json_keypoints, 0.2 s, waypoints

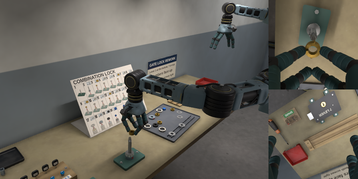R 471 -197 379, 0 0 -100, 44 90 0, 112, tips 19 -66 131, 19 66 131, -19 66 131, -19 -66 131. L 426 593 142, 0 0 -100, 98 21 0, 20, tips 18 17 131, 19 -19 131, -19 -9 127, -19 5 127. Base. Camera -143 1153 660, 66 -64 -39, -69 -72 2
{"right": {"points": [471.5, -197.1, 498.7, 442.0, -256.4, 379.0, 500.6, -138.5, 378.5], "thumb": [18.6, -65.9, 131.2], "index": [18.6, 65.7, 131.2], "middle": [-18.6, 65.7, 131.2], "ring": [-18.6, -65.7, 131.2]}, "left": {"points": [425.7, 593.4, 262.3, 445.4, 597.1, 142.3, 406.8, 588.7, 142.2], "thumb": [18.5, 16.9, 130.7], "index": [18.6, -18.8, 130.9], "middle": [-18.6, -9.1, 127.4], "ring": [-18.6, 5.2, 126.9]}, "base": [0.0, 0.0, 0.000]}

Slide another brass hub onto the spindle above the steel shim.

{"right": {"points": [471.4, -197.7, 498.7, 441.8, -256.9, 378.9, 500.4, -138.9, 378.5]}, "left": {"points": [424.8, 601.0, 261.3, 437.2, 604.0, 141.4, 413.2, 599.0, 141.2], "thumb": [18.5, 8.2, 127.8], "index": [18.6, -3.1, 125.0], "middle": [-18.6, -7.3, 126.7], "ring": [-18.6, 3.5, 126.4]}}
